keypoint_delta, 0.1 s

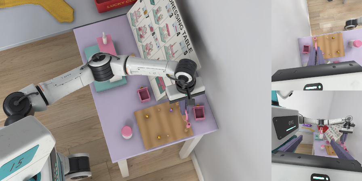R -83 1296 77, -19 17 97, 98 1 20, 128. L 175 1450 404, 8 97 -25, -96 0 -30, 5. Base. Camera 2350, 0 95 32, 100 0 0

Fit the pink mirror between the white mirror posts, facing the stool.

R500500500 L494460505504500501495500499 B500500500
